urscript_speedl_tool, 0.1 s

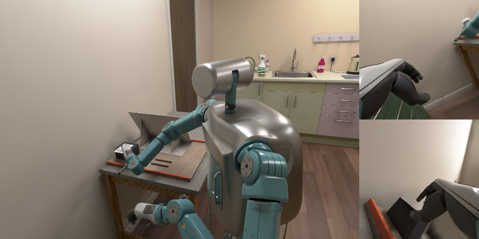R -386 674 1194, -39 53 76, -24 -85 47, 17, tips 15 24 124, 15 69 125, 6 43 74. L -177 644 613, -31 91 27, 90 37 -22, 40, tips 15 -19 124, 21 -74 125, 4 -74 125. Base. Camera 771, -2 37 93, 100 6 0

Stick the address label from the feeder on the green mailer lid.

speedl(in_tool([-0.005, 0.029, 0.067, 0.00, 0.00, 0.00]), a=5) # right
rq_move(211) # right
set_thumb([0.000, 0.000, 0.000]) # right
set_index([0.000, 0.000, 0.000]) # right
set_middle([0.000, 0.000, 0.000]) # right
speedl(in_tool([0.000, 0.000, 0.000, 0.00, 0.00, 0.00]), a=5) # left
rq_move(147) # left
set_thumb([0.000, 0.000, 0.000]) # left
set_index([0.000, 0.000, 0.000]) # left
set_middle([0.000, 0.000, 0.000]) # left
set_base([0.000, 0.000, 0.00])
